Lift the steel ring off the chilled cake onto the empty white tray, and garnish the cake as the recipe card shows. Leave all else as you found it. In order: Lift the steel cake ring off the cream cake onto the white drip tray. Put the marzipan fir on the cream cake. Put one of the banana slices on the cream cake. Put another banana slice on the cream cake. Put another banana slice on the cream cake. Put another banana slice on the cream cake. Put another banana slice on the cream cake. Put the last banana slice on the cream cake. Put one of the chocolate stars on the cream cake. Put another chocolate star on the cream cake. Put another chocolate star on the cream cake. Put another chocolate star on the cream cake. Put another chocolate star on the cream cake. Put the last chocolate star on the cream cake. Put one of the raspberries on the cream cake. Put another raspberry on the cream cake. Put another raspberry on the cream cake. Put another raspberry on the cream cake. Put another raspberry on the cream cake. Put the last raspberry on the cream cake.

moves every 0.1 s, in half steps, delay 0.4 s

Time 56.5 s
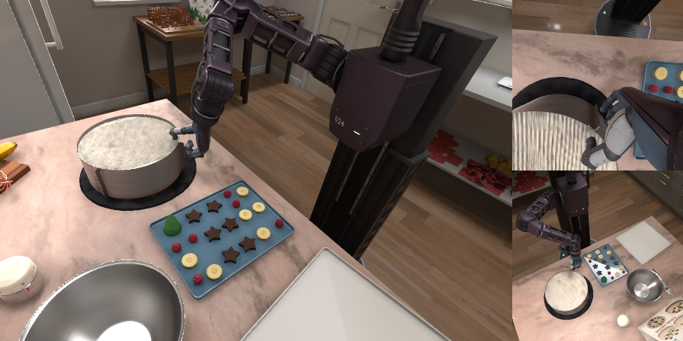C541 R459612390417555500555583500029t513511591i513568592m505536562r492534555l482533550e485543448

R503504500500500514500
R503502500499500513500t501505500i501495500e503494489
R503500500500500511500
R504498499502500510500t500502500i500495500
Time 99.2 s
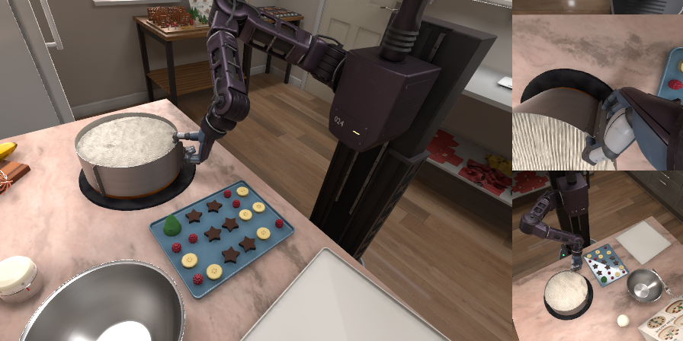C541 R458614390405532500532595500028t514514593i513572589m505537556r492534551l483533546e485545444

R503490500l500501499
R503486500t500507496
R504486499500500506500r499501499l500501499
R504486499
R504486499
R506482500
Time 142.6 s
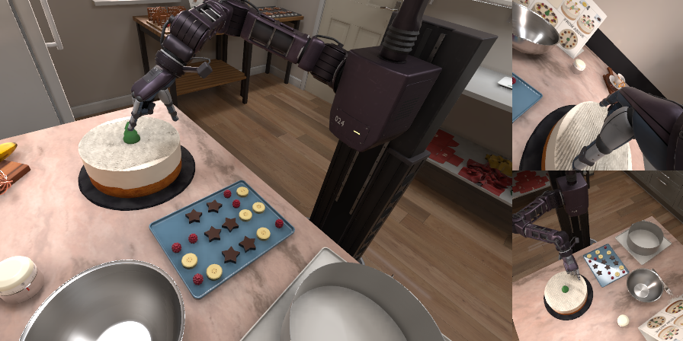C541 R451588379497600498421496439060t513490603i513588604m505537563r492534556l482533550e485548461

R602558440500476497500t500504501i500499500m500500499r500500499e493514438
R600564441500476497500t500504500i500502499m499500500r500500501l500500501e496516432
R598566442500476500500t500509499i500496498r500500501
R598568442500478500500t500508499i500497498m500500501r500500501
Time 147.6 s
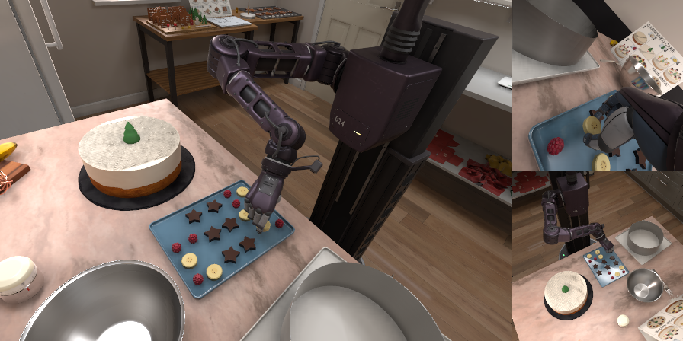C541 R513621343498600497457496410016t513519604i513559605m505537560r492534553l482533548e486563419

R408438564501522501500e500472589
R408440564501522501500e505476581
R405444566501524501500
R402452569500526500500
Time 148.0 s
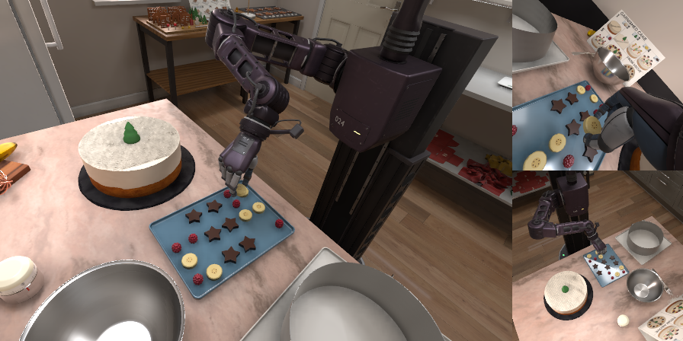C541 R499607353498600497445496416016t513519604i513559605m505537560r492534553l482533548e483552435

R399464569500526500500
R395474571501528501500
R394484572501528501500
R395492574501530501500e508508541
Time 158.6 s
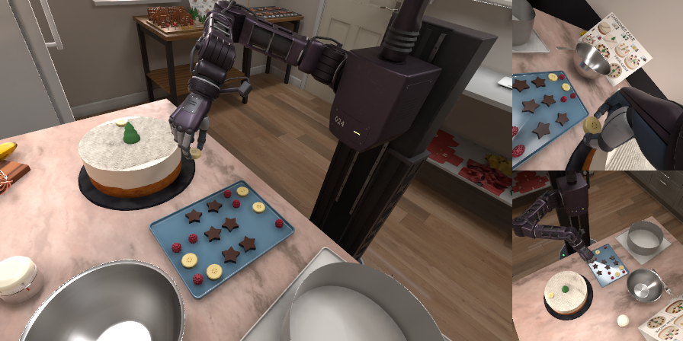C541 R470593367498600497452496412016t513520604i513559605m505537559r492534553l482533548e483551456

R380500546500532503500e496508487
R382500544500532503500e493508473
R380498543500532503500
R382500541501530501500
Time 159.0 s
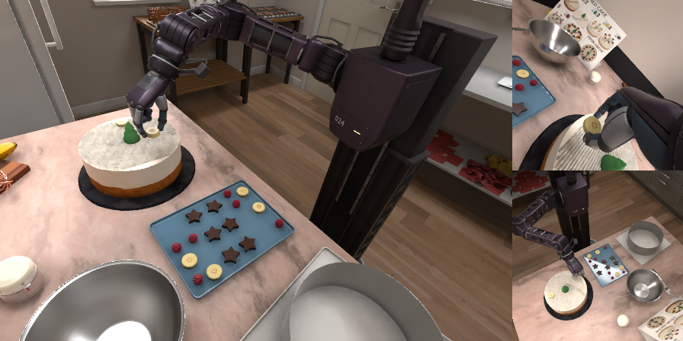C541 R446590376499600497435497424015t513520604i513559605m505537559r492534553l482533548e484551459

R389498540500528503500
R428500525500520503500
hold
hold
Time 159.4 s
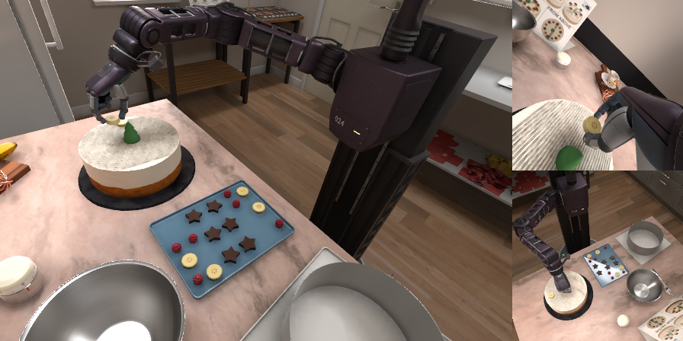C541 R421590385498600498420497440015t513520604i513559605m505537559r492534553l482533548e483553454

R504498499
hold
R501516499
R503542497
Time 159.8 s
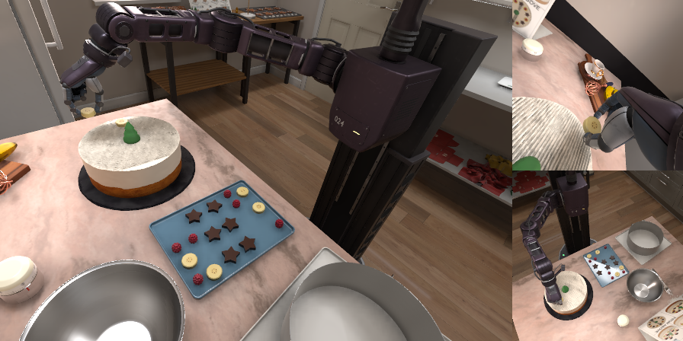C541 R409590390497600498414497449015t513520604i513559605m505537559r492534553l482533548e482555445

R501564499
R501572499
R501562499
R504542499e497512500
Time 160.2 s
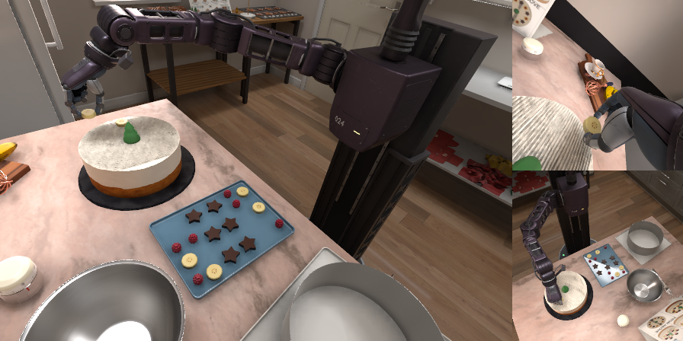C541 R409592390497600498414496449015t513520604i513559605m505537559r492534553l482533548e482555445

R504520499t500501500i500499500e499500499
Rt499500500i500499500e499500499
Rt500498500i500502500
Rt500496500i500504500
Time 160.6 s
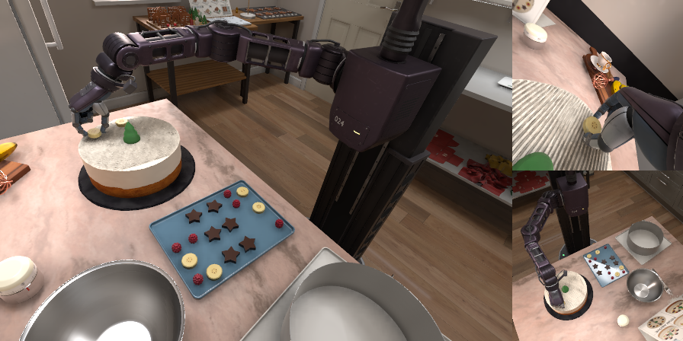C541 R408605390497600498414496449015t513520604i513559605m505537559r492534553l482533548e481562446

Rt500496500i500505500
Rt500496500m500500501r500500501l500500501
Ri500502500m500500502r500500502
Rm500500502l500500502
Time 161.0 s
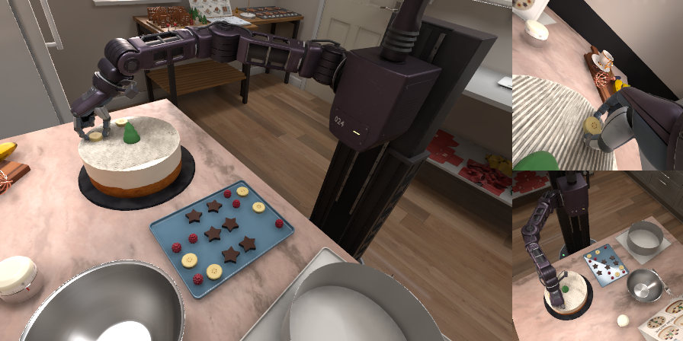C541 R408607389497600498414496449018t513518604i513560605m505537559r492534553l482533548e481562446

Ri500501500m500500502
Rr500500501
hold
hold
hold
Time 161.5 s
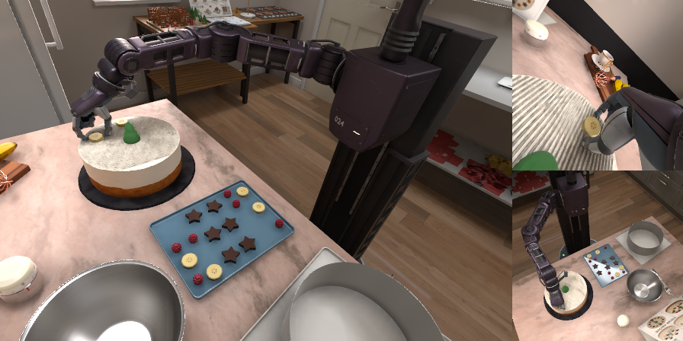C541 R408607389497600498414496449024t513514604i513565605m505536561r492534555l482533550e481562446

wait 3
R504476501
R507450498
R523424494501494501500
R544416487501486499500
R580438478501474499500
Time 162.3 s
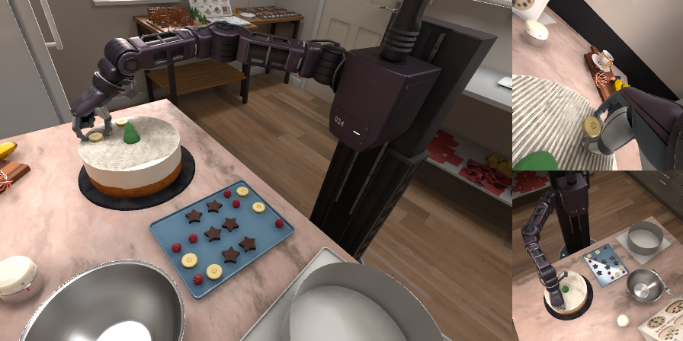C541 R408607389497600498414496449024t513514604i513565605m505536562r492534555l482533550e481562446

R611472469500466500500
R632494464500460500500e509490565
R637498463500458500500e509490551
R635500461501456499500e509492537
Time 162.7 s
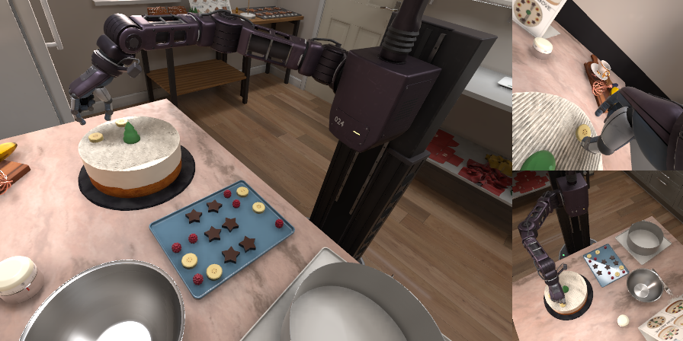C541 R414592388497600498417496444024t513514604i513565605m505536562r492534555l482533550e482556448

R634502460500456497500e506496523
R635508461500456497500
R632512461500458497500t500499500
R631524463500458497500
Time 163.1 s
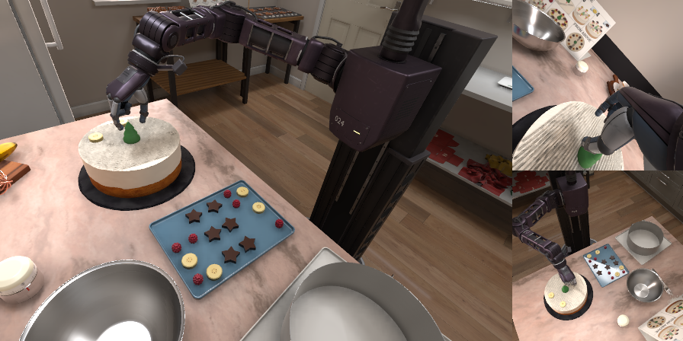C541 R439591381496600498435496424024t513514604i513565605m505536562r492534555l482533550e484553460

R627538464500458497500
R621556464501460499500e493512479
R617566466501462499500i500501500
R614574466501464499500
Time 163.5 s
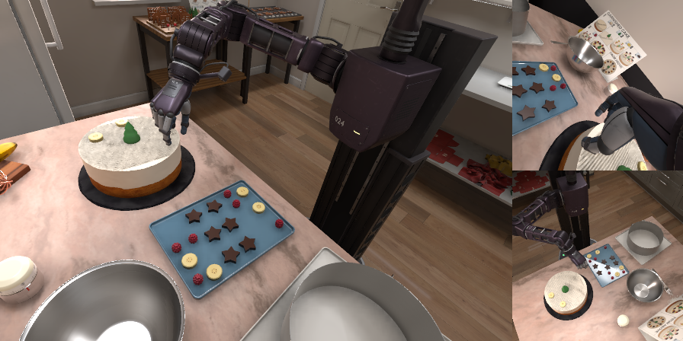C541 R465592374498600497460497408025t513513604i513565605m505536562r492534555l482533550e484552463

R611576469499466499500
R611578469499464499500
R603572472499466499500
R569546481499478499500
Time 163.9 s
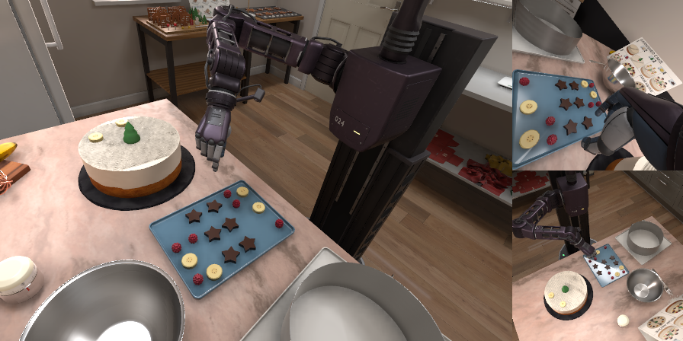C541 R489603367499600498486498401025t513513604i513565605m505536562r492534555l482533550e483555459

R531518491
hold
hold
hold
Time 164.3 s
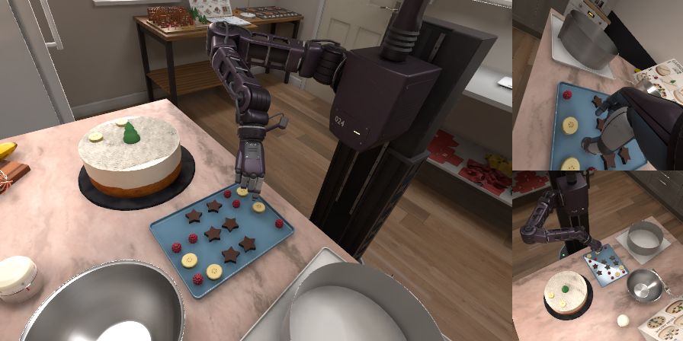C541 R509618362500600497509497400026t513513604i513566605m505536562r492534555l482533550e481562448

R501500499
hold
R500502500
hold
hold
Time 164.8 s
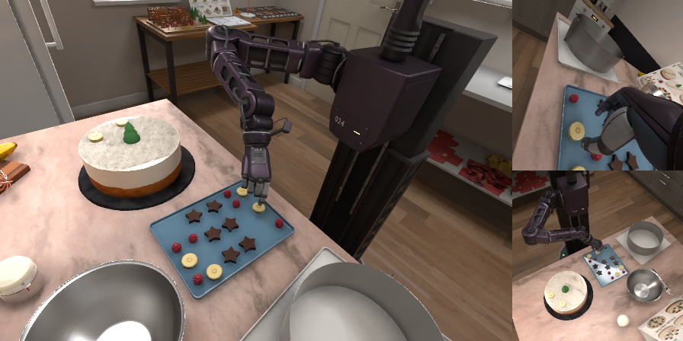C541 R511619361500600497510497401026t513513604i513566605m505536562r492534555l482533550e481564446

R501500499
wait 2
R510518498
R514538500
R514550500
R508544500
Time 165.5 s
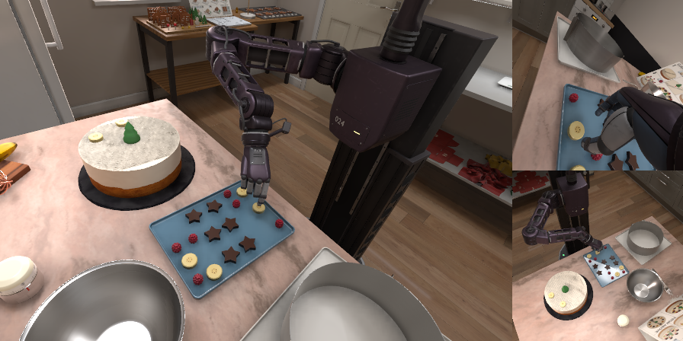C541 R510619361500600497510496401026t513513604i513566605m505536562r492534555l482533550e481565446

R504532499501500501500e500516494
R501518499t500505500i500495500e500502494
R501508499e500500497
hold
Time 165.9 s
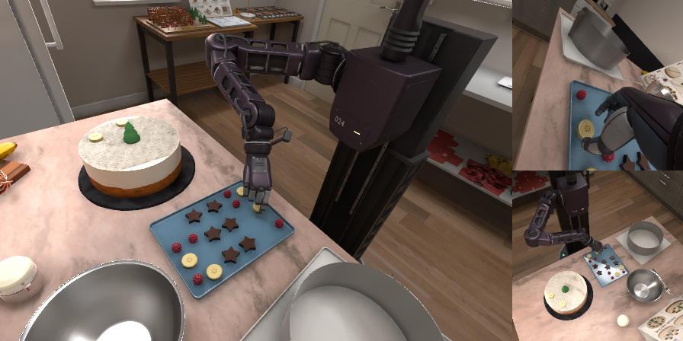C541 R512627361501600497510497401026t513513604i513566605m505536562r492534555l482533550e481569445

Rt500504500i500496500
Ri500496500
Rt500504500i500496500
Rt500502500i500498500
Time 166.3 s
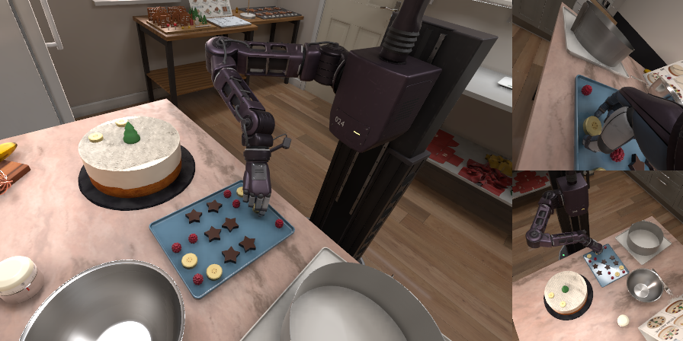C541 R512630361500600497510497401020t513517604i513562605m505536562r492534555l482533550e481571444

Rm500500498r500500499l500500499
Rt500504499i500496499r500500498l500500498
Rm500500498
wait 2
R503482500
R499462501500504500500
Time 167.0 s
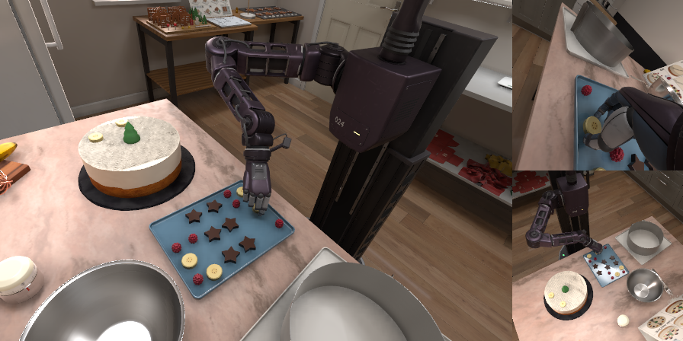C541 R512630361500600497510497401016t513519604i513559605m505537560r492534554l482533548e481571444

R482428502499512499500
R462406505499518499500
R431402508500524500500
R407418513500526500500
R393426513500528500500e509458539
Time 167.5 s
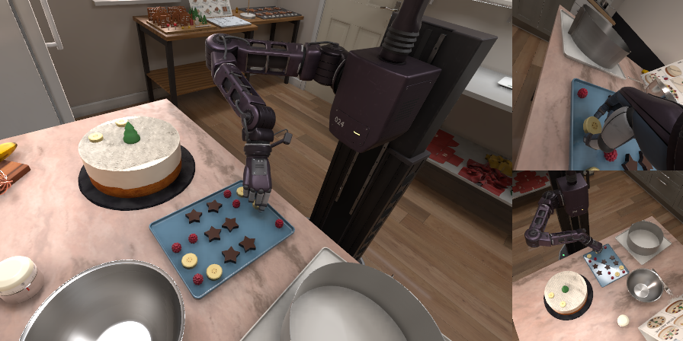C541 R512625361500600497509497400016t513519604i513559605m505536560r492534553l482533548e481569445

R390428513500528500500
R388432512500528500500
R387438513501528501500
R381448516501530501500
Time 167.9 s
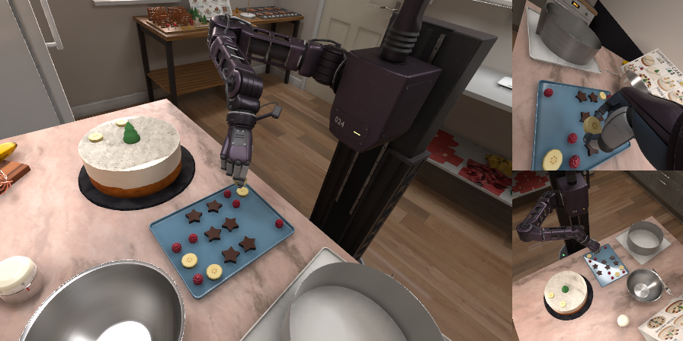C541 R497608363500600496492496400016t513519604i513559605m505536560r492534553l482533548e482559452

R379460516501532501500
R374476515499534501500
R372488515500536503500e497496475
R370496516501538501500e497498466
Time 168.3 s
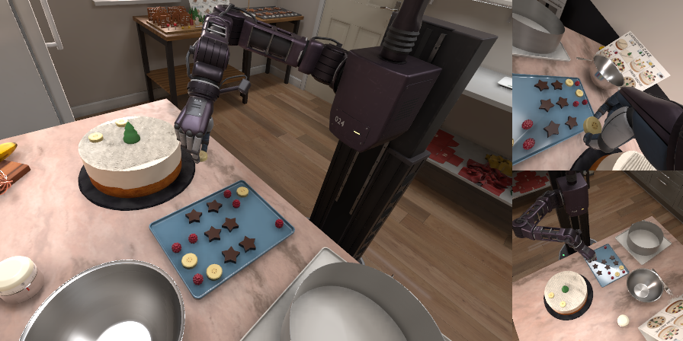C541 R473594366500600497473497404016t513520604i513559605m505536560r492534553l482533548e483554457

R370498516501538501500e497504455
R370502516500538503500e496510443
R377502515500536503500e499512429
R422502508500524503500e499510446
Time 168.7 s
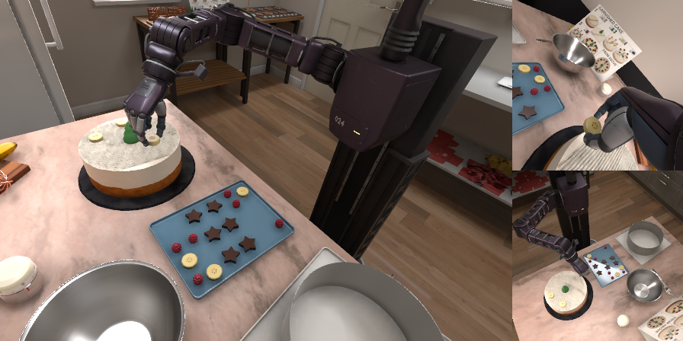C541 R448590369499600497451497413016t513520604i513559605m505536560r492534553l482533548e483553454

R469500500e501504473
hold
R503498500
R504500499501500501500
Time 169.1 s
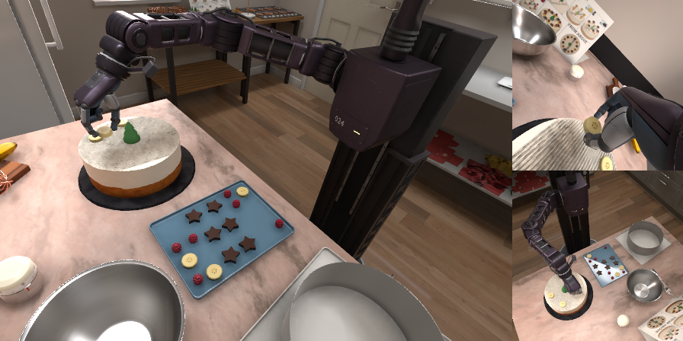C541 R425590372499600497433497426016t513520604i513559605m505536560r492534553l482533548e482554443

R504514499501500501500
R506540500
R504562501500500503500
R501572501
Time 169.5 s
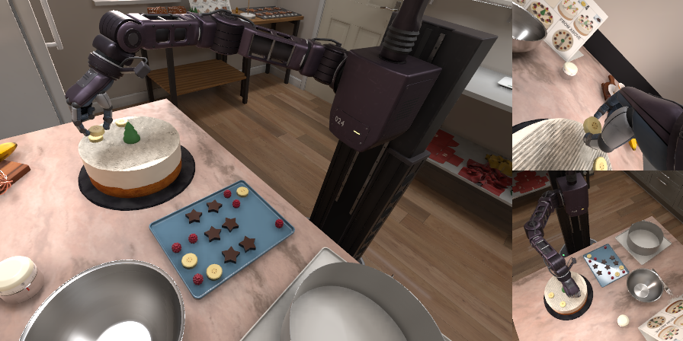C541 R421590372498600497430497429016t513520604i513559605m505536560r492534553l482533548e482554440

R503562500501500501500
R504542499
R504520499t500501500i500498500
R503508500t499500500i500499500
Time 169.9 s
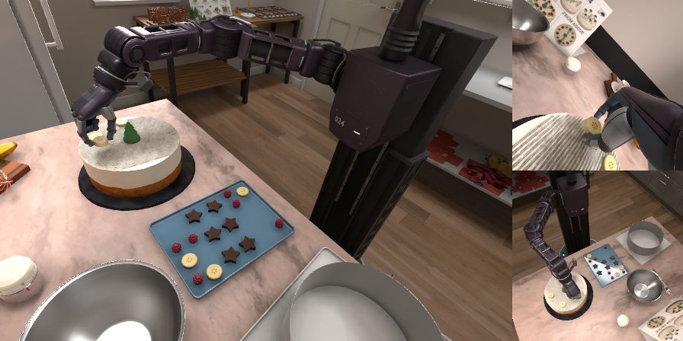C541 R421599373497600498430496429016t513520604i513559605m505536560r492534553l482533548e482558441

Rt500498500i500502500
Rt500496500i500505500
Rt500496500i500505500
Rm500500501r500500501l500500501
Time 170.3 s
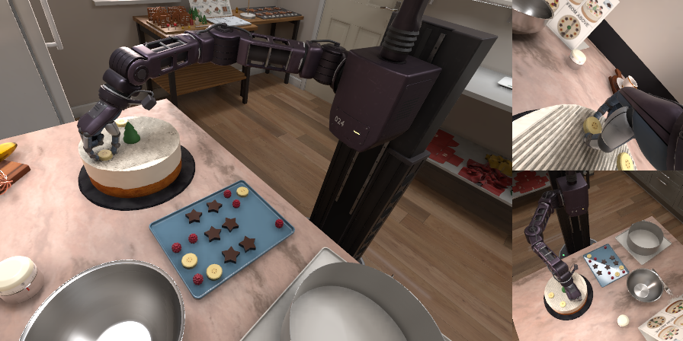C541 R421607372497600498430497429016t512519604i513559605m505536560r492534553l482533548e481562442

Rt500498500i500502500m500500502
Rr500500502l500500501
Rt501499500l501500501
Rm500500501
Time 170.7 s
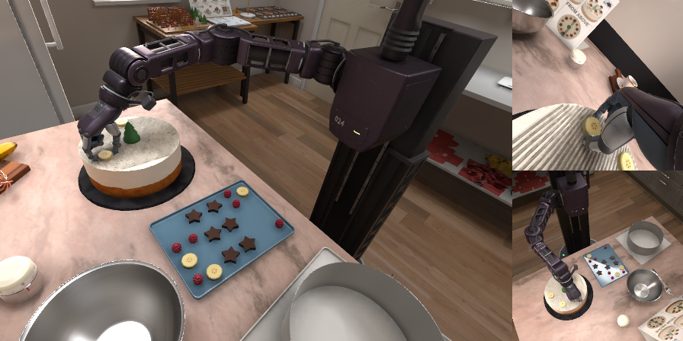C541 R421607373497600498430497429023t512515604i513564605m505536560r492534553l482533548e481562442

Rt500499500
hold
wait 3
R506496500
hold
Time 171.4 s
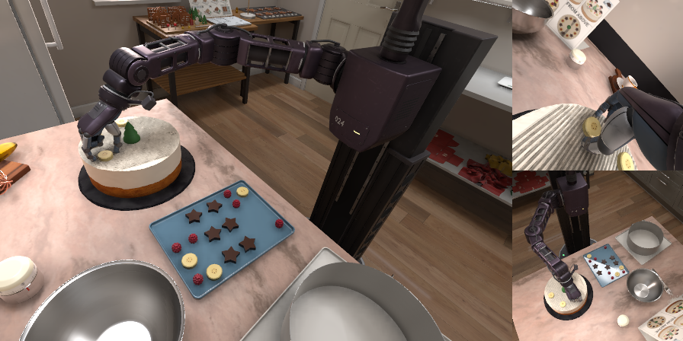C541 R421607373497600498430497429025t513514604i513565605m505536562r492534555l483533550e481562442

hold
hold
R503476500
R506450500
R524424498500492500500e504460510
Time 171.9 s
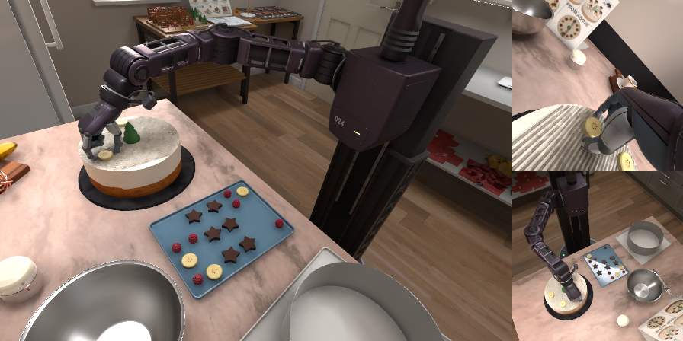C541 R421607373497600498430496429025t512513604i513565605m505536562r492534555l483533550e481562442

R551418499500484500500e506452528
R589440500500472500500
R622472501499462499500
R637494502499456499500
R643500502500454497500
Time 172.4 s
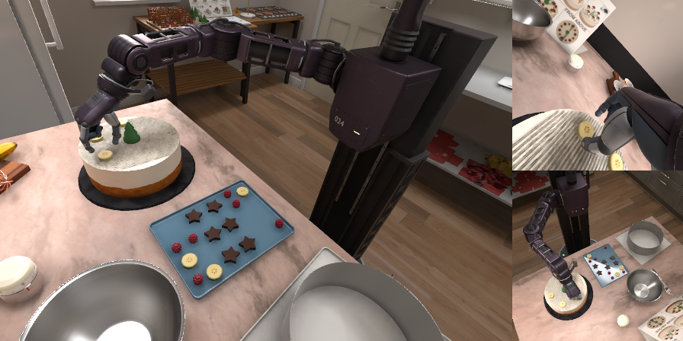C541 R422599373497600498431496428025t512513604i513565605m505536562r492534555l483533550e481558443

R643508499501454499500e508502549
R641520498501454499500i500501500e508502541
R634538499500456497500
R627558501500458497500t500499500
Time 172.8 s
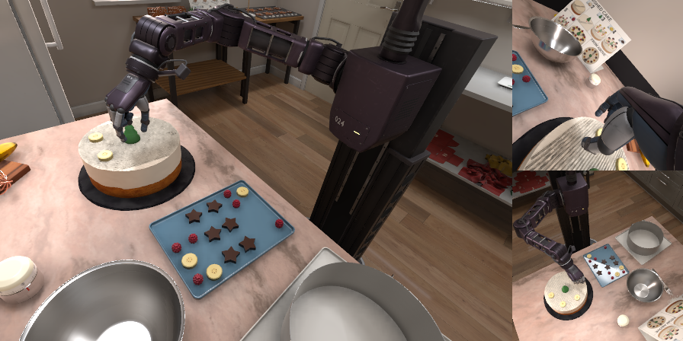C541 R443591373497600497449496414025t512513604i513565605m505536562r492534555l483533550e483554456

R617578500500462497500
R610590498500464500500
R605596498500466500500
R595590500500470497500
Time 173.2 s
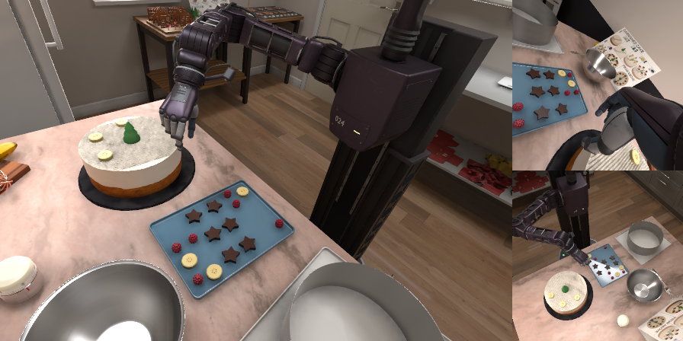C541 R470594373498600497478496403025t512513604i513566605m505536562r492534555l483533550e484554464

R562560499500480497500e496524487
R528524500
hold
hold
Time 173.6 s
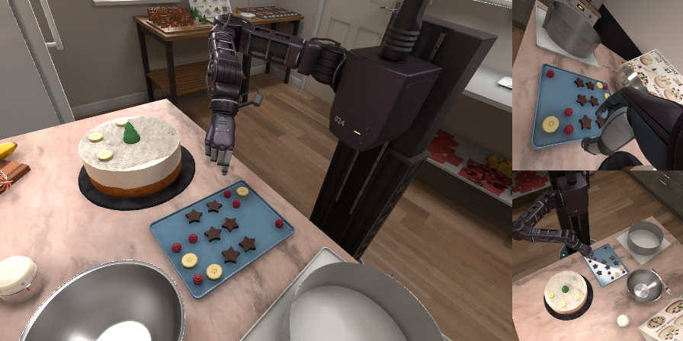C541 R492611374499600496503496400026t512513604i513566605m505536562r492534555l483533550e483562464

hold
hold
R501500499
R500500497
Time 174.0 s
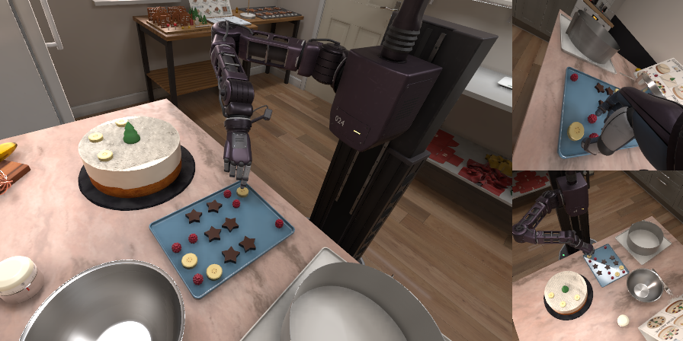C541 R500619374500600496512496401026t512513604i513566605m505536562r492534555l483533550e483565463

hold
R501500499
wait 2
R510520501
R516540501
R516550501
R508546500
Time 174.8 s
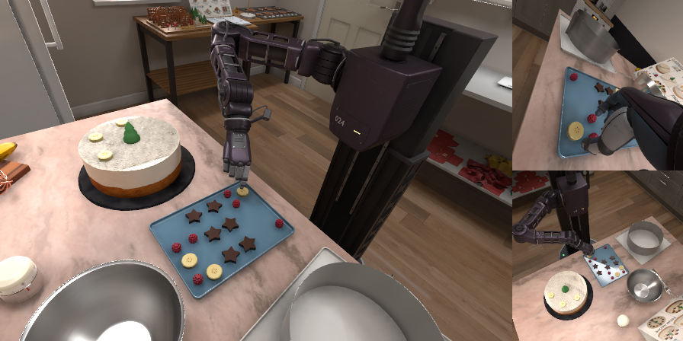C541 R500619374501600496512496401026t512513604i513566605m505536562r492534555l483533550e483565463

R503534500
R501520499t500505500i500495500
hold
R503502500t500505500i500495500
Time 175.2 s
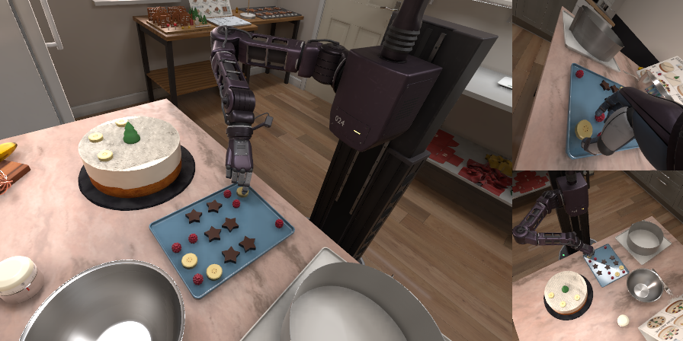C541 R502625374501600496512496401026t512513604i513566605m505536562r492534555l483533550e482569462

Rt500504500i500495500
Rt500504500i500495500
Rt501500500i500499500
Rt500502499i500497499m500500499r500500499
